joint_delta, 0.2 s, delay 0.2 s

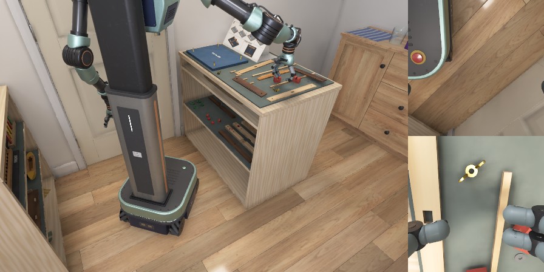R joints -7 63 72 66 -75 -68, 363 -636 869, 0 0 -100, 62 78 0, 46, tips 0 -32 129, 12 31 131, -12 31 131. L joints -32 4 66 0 -35 -89, 80 284 549, 0 6 -100, 3 100 6, 126, tips 0 75 145, 12 -74 147, -12 -74 147. Torso joints 798. Base. Camera -967 -564 1480, 75 21 -62, 27 -96 0

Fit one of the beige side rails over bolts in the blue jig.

R538512356535514418500t500500500i500500500m500500500 L500500500501500500500 B500500500
